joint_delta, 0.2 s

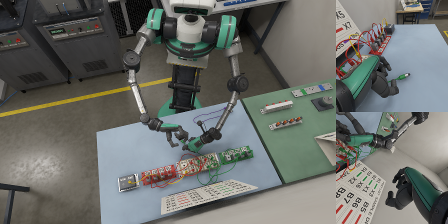R joints 88 17 -105 49 11 45 -5, 668 68 1163, 76 63 -17, -64 77 0, 15, tips 17 26 107, 17 68 108, 6 43 74, -10 40 66, -21 39 59. L joints 49 27 -56 56 94 -50 -19, 565 90 893, -26 -42 -87, -85 53 0, 17, tips 17 -24 106, 17 -70 108, 6 -43 74, -10 -40 66, -21 -39 59. Torso joints 382. Base. Camera 946 79 2021, -46 -12 -88, -20 98 -3

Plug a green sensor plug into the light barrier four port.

R500500500501500500500500i500500500r500500500l500500500 L475495488524475540534501t500501500i500500500m500500500r500500499l500499500
